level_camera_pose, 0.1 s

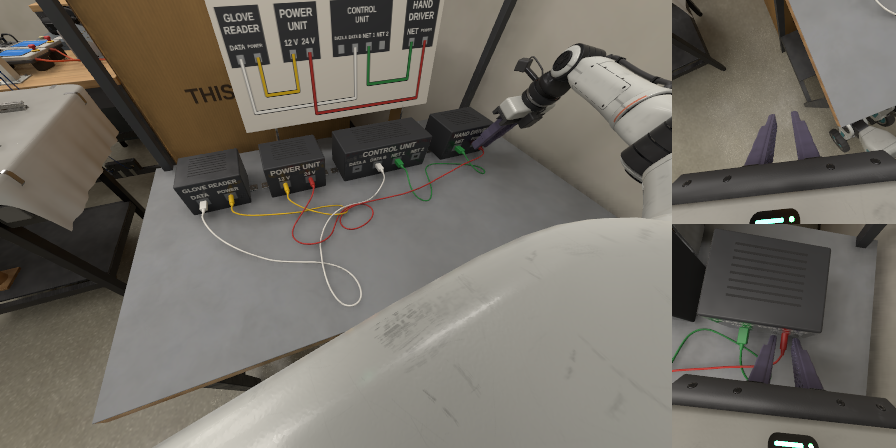R 458 398 634, -13 92 37, 95 1 32, 26. L -526 292 18, -1 96 27, 100 0 6, 26. Base. Head -29 52. Camera 453, 0 79 62, 100 0 0
R615600408487592537595501532026 L369573254499596527600500506026 B500500500 E500500

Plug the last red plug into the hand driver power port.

R616594405
